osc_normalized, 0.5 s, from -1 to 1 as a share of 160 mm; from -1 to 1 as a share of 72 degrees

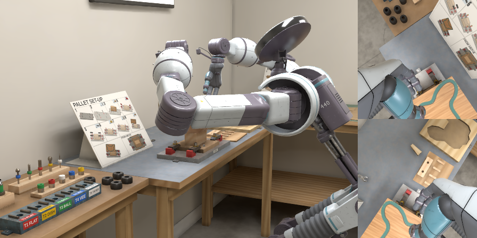R 566 -160 242, 0 77 -64, 0 -64 -77, 36, tips 21 29 153, 33 86 155, 9 86 154. L 546 158 244, 1 -77 -63, -1 -63 77, 36, tips 21 -29 153, 33 -86 155, 9 -86 155. Base. Camera -335 1990 555, 43 -88 -18, -90 -44 -1

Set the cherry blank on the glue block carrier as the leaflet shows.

done
